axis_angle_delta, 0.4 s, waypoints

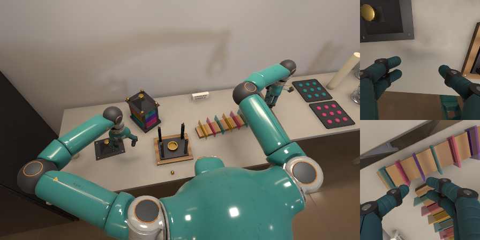R 465 -483 163, -1 0 -100, -90 43 1, 26, tips 0 -26 146, 12 18 147, -12 18 147. L 424 294 119, 0 0 -100, -5 -100 0, 58, tips 0 38 146, 12 -37 147, -12 -37 147. Base. Camera -83 189 953, 57 -19 -80, -27 -96 3

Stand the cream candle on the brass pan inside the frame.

right position: 4.1 -1.1 -5.9; rotation: -0.01 -0.05 1.00 15.9; gripper: 0.9; thumb: 0.0 0.9 -0.1; index: 0.0 -0.4 -0.1; middle: 0.0 -0.4 -0.1
left position: 2.1 9.5 1.2; rotation: 0.39 -0.06 0.92 0.9; gripper: 5.9; thumb: 0.0 0.0 0.0; index: 0.0 0.0 0.0; middle: 0.0 0.0 0.0
base: 0.0 0.0 0.0
